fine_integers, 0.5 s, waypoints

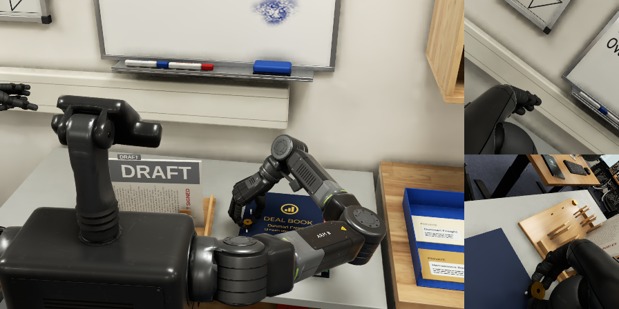R 472 -211 946, 9 4 -100, -37 93 0, 17, tips 14 30 125, 23 63 125, 6 61 126, -10 43 56, -22 42 51. L 528 340 1251, 50 -81 -30, -85 -52 -1, 96, tips 15 12 123, 21 -106 124, 4 -106 125, -13 -107 122, -28 -104 102. Base. Camera -687 -277 1823, 86 8 -50, 9 -100 -1
47171,-21130,94594,-5698,29916,327,1684,1420,3010,12531,2333,6255,12532,560,6133,12563,-1027,4272,5574,-2185,4189,5090,52751,34045,125145,18746,-10634,13844,9600,1503,1197,12309,2111,-10566,12424,396,-10619,12530,-1255,-10690,12154,-2814,-10437,10222,0,0,0

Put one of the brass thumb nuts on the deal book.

47142,-21083,93340,-5691,29919,323,166,1407,4139,12261,2264,5874,12430,556,5398,12272,-1053,4262,5582,-2138,4176,5115,52769,34048,125126,18745,-10627,13845,9600,1500,1194,12310,2112,-10563,12425,396,-10616,12531,-1257,-10691,12154,-2815,-10435,10223,-1,-16,-2
